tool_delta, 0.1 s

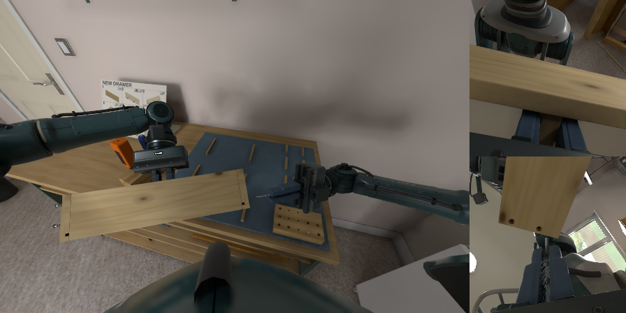R 88 304 208, -94 -12 -32, 4 90 -43, 6. L -154 314 197, 16 56 -81, -98 2 -18, 14. Base. Head -5 42. Camera 550, 0 67 74, 100 0 0

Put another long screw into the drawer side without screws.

R500500500500500500494 L502500498500499500486 B500500500 E499500
